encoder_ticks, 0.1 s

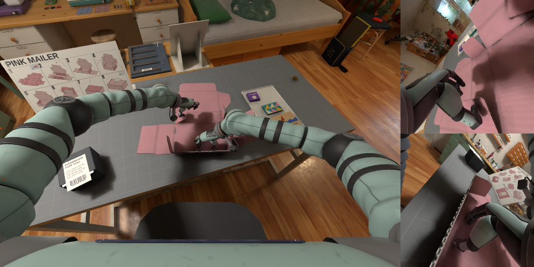R joints 49 35 -70 89 88 -50 -16, 413 -25 14, 0 1 -100, 14 99 1, 44, tips 13 12 104, 17 70 105, 4 68 105. L joints 68 29 -86 59 99 -26 -14, 582 53 37, 12 -2 -99, -55 83 -8, 32, tips 14 -8 91, 13 -70 91, 5 -37 62. Torso joints 348. Base. Head 0 55. Camera 81 1 626, 55 0 -84, 0 -100 0
2607,2446,1257,3055,3051,1478,1863,44,13,12,104,17,70,105,4,68,105,2821,2383,1065,2722,3170,1753,1889,32,14,-8,91,13,-70,91,5,-37,62,348,0,0,2048,2049,2673

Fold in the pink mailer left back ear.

2601,2439,1252,3040,3050,1480,1851,46,12,10,104,18,69,105,3,69,105,2828,2322,1029,2655,3119,1753,1938,33,13,-7,91,13,-70,92,6,-37,63,348,0,0,2048,2049,2673
